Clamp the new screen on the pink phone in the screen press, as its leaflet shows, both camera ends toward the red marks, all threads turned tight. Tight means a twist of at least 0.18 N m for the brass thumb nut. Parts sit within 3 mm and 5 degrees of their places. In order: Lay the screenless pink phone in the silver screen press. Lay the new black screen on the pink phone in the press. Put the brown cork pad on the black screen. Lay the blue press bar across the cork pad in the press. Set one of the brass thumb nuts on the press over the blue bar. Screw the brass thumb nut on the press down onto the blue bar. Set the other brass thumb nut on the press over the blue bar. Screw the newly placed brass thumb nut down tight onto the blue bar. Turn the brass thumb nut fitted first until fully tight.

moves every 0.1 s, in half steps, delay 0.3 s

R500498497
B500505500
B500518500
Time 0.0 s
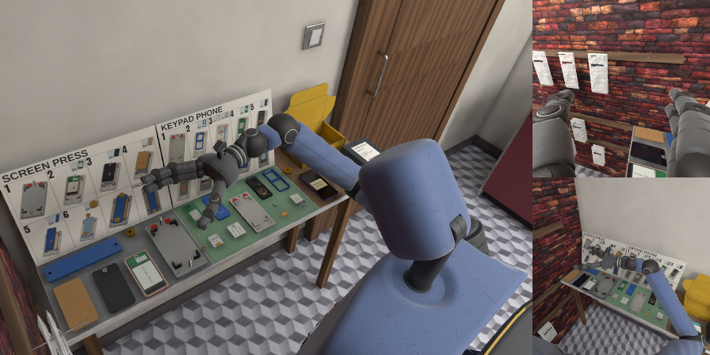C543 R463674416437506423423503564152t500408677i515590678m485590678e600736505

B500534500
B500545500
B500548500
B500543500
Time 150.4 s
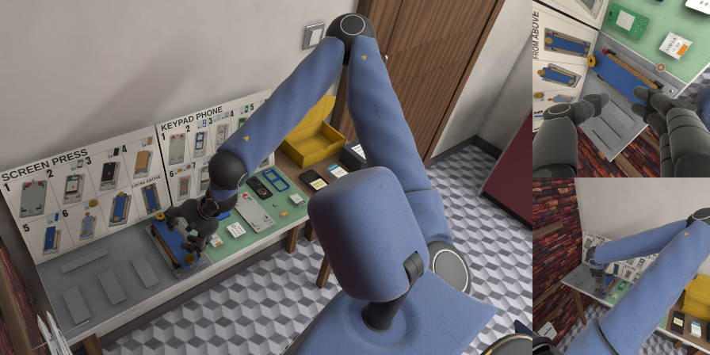C543 R460735439459589522586546475036t500470677i515528678m485529678e558603489

R511510475500420457500e480498493
R511512475496424459500e470498489
R508514475493430462500e455498485
R506520478492440467500e446502482
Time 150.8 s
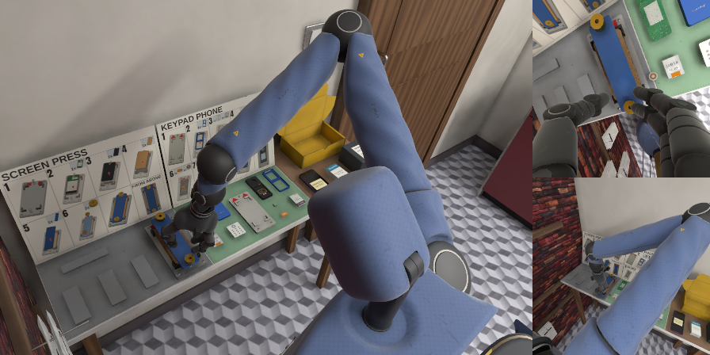C543 R463738433478597509593518533036t500470677i515528678m485529678e554601486

R505530486494462479500
R502534494498484490500t500505500i500495500m500494500
R501520498
R501504498t500505500i500495500m500494500
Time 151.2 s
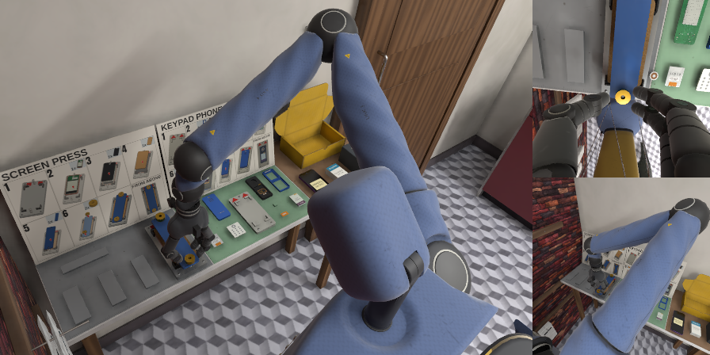C543 R465743429499600500573501568036t500470677i515528678m485529678e544601483

Rt500505500i500495500m500494500
Rt500505500i500495500m500494500
Rt500505500i500495500m500494500
Rt500501500i500499500m500498499
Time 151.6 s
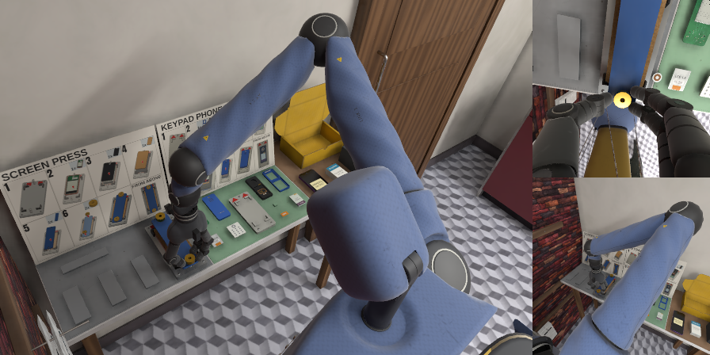C543 R466746429500600500572500569025t500475676i515523678m485522678e542603483

Rt500510496i500493497m500491496
Rt500519492i500486494m500484493
Rt500525488i500481492m500480491
Rt500524489m500481492
Rm500480492
hold
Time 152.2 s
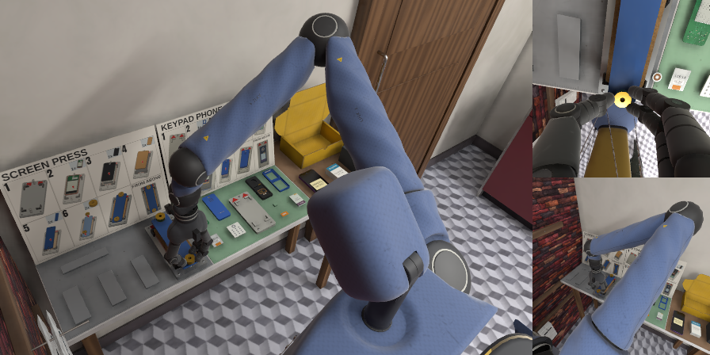C543 R466746429500600500572500569018t500479676i515520677m485519678e542603483

hold
R498496499500540500500
R498496499500582500500e507518514
R498496499502600501500
R498498499502600501500
R500496500500600500500e509522514
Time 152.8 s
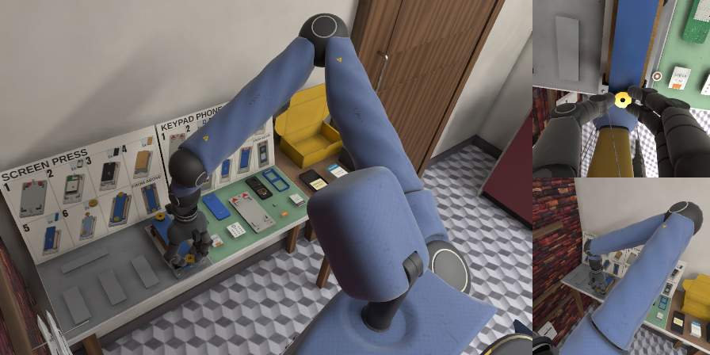C543 R466746430500600500584500554018t500479676i515519677m485519678e542605484

R501496498500598500500
R501496496500600500500i500487495
R501496496500600500500e505524512
R501496496500600500500
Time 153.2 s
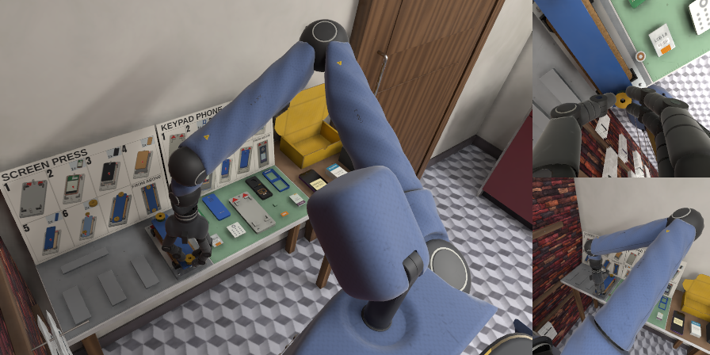C543 R466746430500600500599500485015t500480675i515516677m485519678e544609487

R501496496502600501500e503518508
R501498496500600500500
R500496494500600500500e503520508
R500496494500600500500
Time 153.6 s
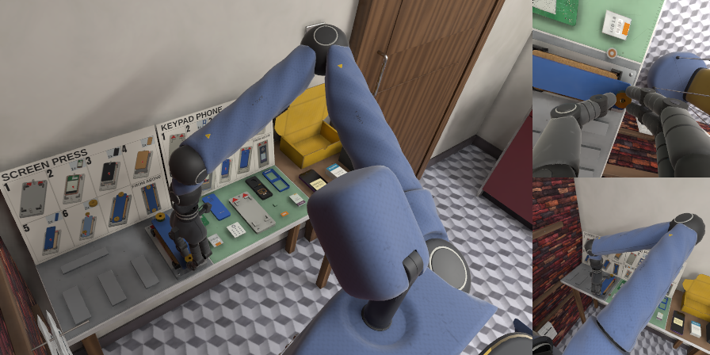C543 R466746430499600500564500423015t500480675i515516677m485519678e545613489

R500498494500600500500e503518508
R500498494500600500500
R500496494500600500500
R498496496500602500500e503522508
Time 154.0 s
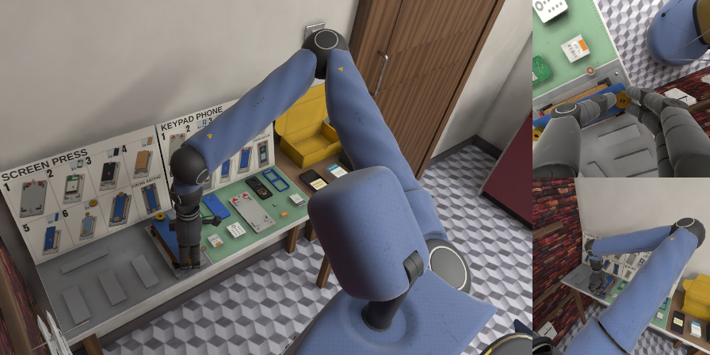C543 R466746430499600500497500400015t500480675i515516677m485519678e546617491

R498496496500582500500
R498496496500544500500
R497496497500514500500
hold
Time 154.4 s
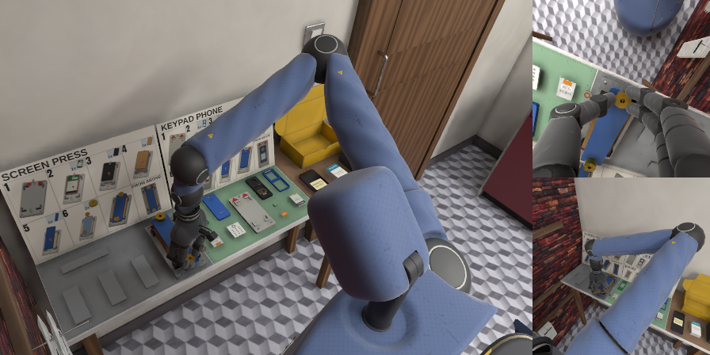C543 R467746430500600500432500427015t500480675i515516677m485519678e546620492

hold
hold
hold
hold
R497496497500542500500
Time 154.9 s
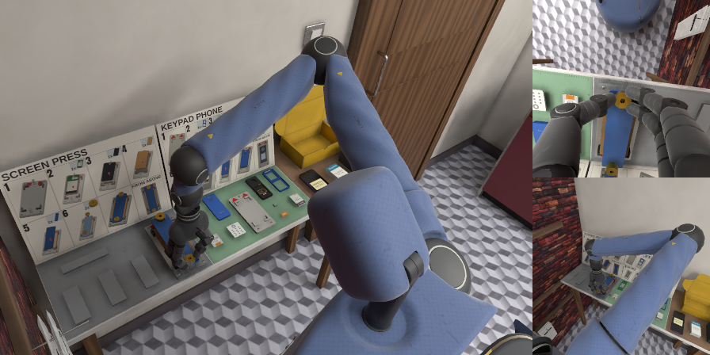C543 R467746430500600500424500434015t500480675i515516676m485519678e546621493

R498496496500580500500e503514505
R497498497502568501500m500478491
R494498500502530501500i500491496m500476490
Ri500494498m500475490
hold
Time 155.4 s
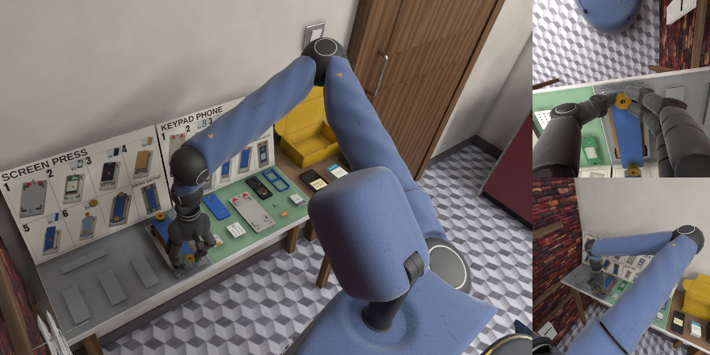C543 R467746429500600500406500466014t500480675i515512676m485521678e545622493

hold
hold
hold
hold
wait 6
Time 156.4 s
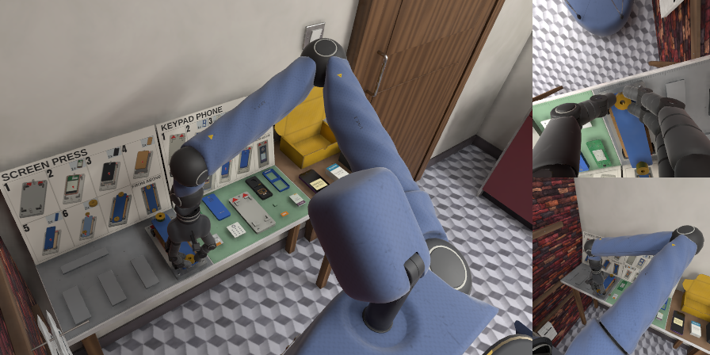C543 R467746429500600500405500469015t500479676i515512676m485522679e546623493

hold
Rt500520492i500496498m500476491
Rt500509497i500498499m500489497
Rt500499500i500501500m500500501
Rt500498500i500502500m500502500
Rt500497500i500503500m500503500
Rt500497500i500505500m500504499
Rt500494500i500514501m500505499
Rt500494500i500518502m500503499
Rt500497501i500518502m500502500
Ri500508501
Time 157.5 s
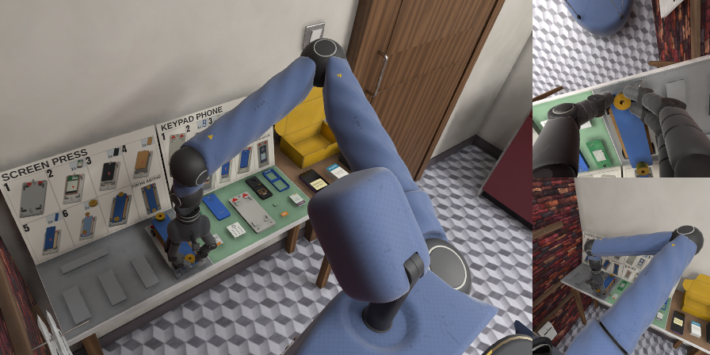C543 R467746429500600500405500469023t500475676i515515676m485526678e546623493

Rt500500501i500500501
R501492496
R501484496
R500476497e508482497
